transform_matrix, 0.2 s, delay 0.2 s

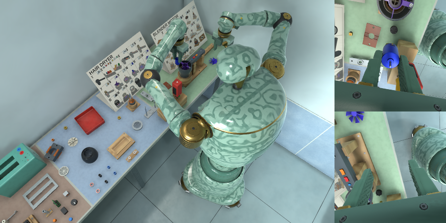R 398 -280 1046, 0 0 -100, -99 -14 0, 58. L 497 -40 1072, -1 1 -100, -99 -17 0, 27. Base. Camera -185 541 2029, 41 -29 -86, -63 -77 -4
right matrix: 0.138 -0.990 0.001 0.398 -0.990 -0.138 0.000 -0.280 0.000 -0.001 -1.000 1.046; gripper: 0.058
left matrix: 0.168 -0.986 -0.007 0.497 -0.986 -0.168 0.013 -0.040 -0.014 0.005 -1.000 1.072; gripper: 0.027
base: 0.000 0.000 0.000

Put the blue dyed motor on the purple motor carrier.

right matrix: 0.138 -0.990 0.001 0.398 -0.990 -0.138 0.003 -0.280 -0.003 -0.001 -1.000 1.045
left matrix: 0.192 -0.981 0.000 0.519 -0.981 -0.192 0.006 -0.110 -0.006 -0.001 -1.000 1.024; gripper: 0.023
